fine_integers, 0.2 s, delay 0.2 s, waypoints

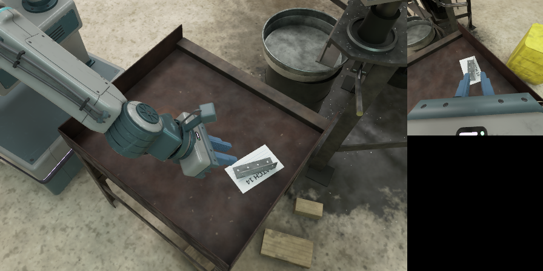R 64 775 152, -50 51 -69, 68 73 5, 22. Camera 362 885 747, -45 -25 -86, -50 87 1
6431,77512,15230,-8485,-22209,-4218,2241

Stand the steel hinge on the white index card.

6823,77070,16699,-8382,-22239,-4341,2241
